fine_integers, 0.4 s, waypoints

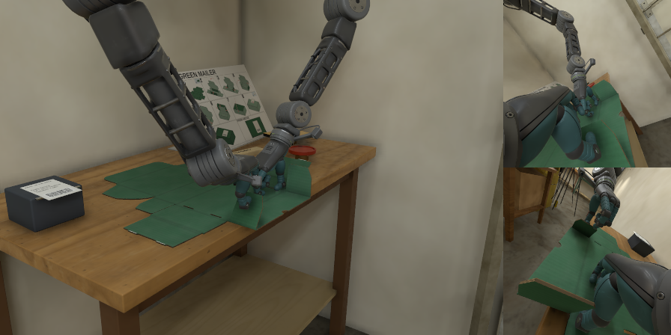R -63 -73 -2, -1 1 -100, 17 99 1, 24, tips 16 20 106, 16 74 107, 6 44 74, -10 40 66. L -108 74 54, 14 -45 -89, -26 85 -47, 24, tips 19 -20 106, 16 -75 108, 6 -44 74, -10 -40 66. Base. Camera -665 871 419, 55 -78 -30, -82 -57 1
-6345,-7341,-171,-2636,-31246,-107,2395,1628,1965,10621,1649,7359,10707,626,4361,7428,-1006,4013,6623,-10839,7438,5414,-4359,29500,-7279,2388,1917,-2023,10558,1622,-7469,10806,628,-4352,7426,-1010,-4043,6636,0,0,0

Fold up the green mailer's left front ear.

-6332,-7713,-1233,-2604,-31265,138,3022,1828,1864,10821,1450,8355,11304,649,4363,7448,-1005,4013,6658,-10951,6155,2023,-5031,29627,-6237,2558,1796,-1790,10678,1600,-7513,10826,652,-4354,7445,-1009,-3998,6613,14,12,4
